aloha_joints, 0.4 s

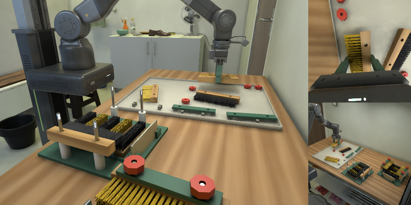R joints -15 59 65 0 55 10, 669 100 57, 0 0 -100, 9 -100 0, 63. Torso joints 435. Base. Camera 693 -799 301, -30 88 -38, 95 32 -1
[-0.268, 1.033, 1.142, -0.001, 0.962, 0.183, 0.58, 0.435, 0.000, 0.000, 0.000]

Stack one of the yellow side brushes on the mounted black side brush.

[-0.145, 0.926, 1.292, -0.002, 0.925, 0.089, 0.49, 0.434, 0.000, 0.000, 0.000]
